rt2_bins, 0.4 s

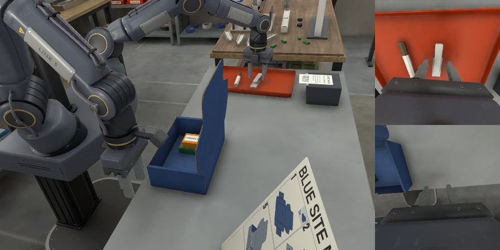R 391 -292 143, 0 0 -100, 0 -100 0, 44. L 570 484 35, 0 0 -100, 98 -18 0, 46. Base. Camera 689 -698 618, -30 77 -57, 95 30 -9

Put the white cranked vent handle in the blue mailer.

0 128 128 128 128 128 128 152 128 128 119 128 129 128 171 128 128 128
